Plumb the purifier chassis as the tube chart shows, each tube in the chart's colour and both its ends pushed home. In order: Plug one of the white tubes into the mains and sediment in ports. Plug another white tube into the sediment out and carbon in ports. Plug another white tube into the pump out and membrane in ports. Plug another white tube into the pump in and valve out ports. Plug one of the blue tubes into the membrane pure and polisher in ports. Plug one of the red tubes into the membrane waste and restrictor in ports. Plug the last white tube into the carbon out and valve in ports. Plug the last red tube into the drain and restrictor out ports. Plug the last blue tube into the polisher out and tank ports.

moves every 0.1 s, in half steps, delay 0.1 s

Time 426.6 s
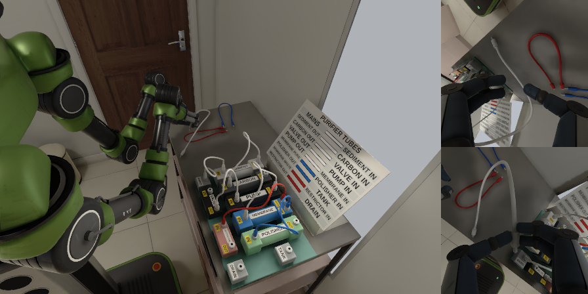C544 R474668456557576533582453467005t500489627i512511630m488512630e445665360 L459693492542580456533531589026t500522629i512479630m488479631e401684430

R525400524499436438500 L507498480
R529402526499436438500 L506498481
R531404529498436437500 L506496481
R534408529495436436500 L505498484
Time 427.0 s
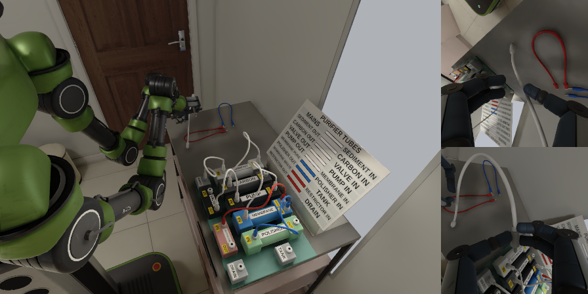C544 R478652460563556554569428494005t500489626i512511630m488512630e445663363 L460693489542580456533531589026t500522629i512479630m488479631e401685428

R538408531495436436500 L505498484
R538412531494438435500 L505498484
R539416533491438434500 L505498484
R539418533491438434500 L504498485
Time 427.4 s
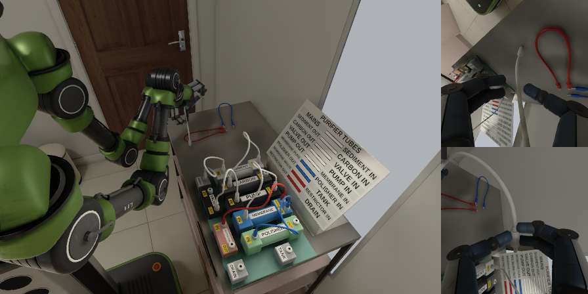C544 R485636467555535576534408517005t500489626i512511630m488512630e448659366 L461693487542580456533531589026t500522629i512479630m488479631e401685426

R538422531490438433500 L505498486
R538426531489438431500 L503498488
R539432529488438430500 L503498488
R537438527488440430500 L502498489
